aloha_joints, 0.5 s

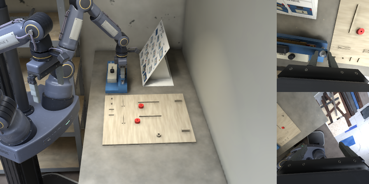R joints -19 8 3 64 -21 114 14, 380 -230 520, 0 0 -100, 0 -100 0, 110. L joints 62 12 2 111 -16 41 -16, 225 531 125, 0 1 -100, 55 -84 -1, 31. Torso joints 595. Base. Camera 1055 -919 1138, -37 74 -56, 89 45 0
[1.080, 0.207, 0.030, 1.933, -0.281, 0.710, -0.287, 0.29, -0.333, 0.138, 0.052, 1.119, -0.364, 1.996, 0.252, 1.00, 0.595, 0.000, 0.000, 0.000]

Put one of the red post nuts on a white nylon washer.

[1.071, 0.178, 0.034, 1.926, -0.275, 0.747, -0.286, 0.29, -0.333, 0.137, 0.052, 1.120, -0.364, 1.996, 0.252, 1.00, 0.595, 0.000, 0.000, 0.000]
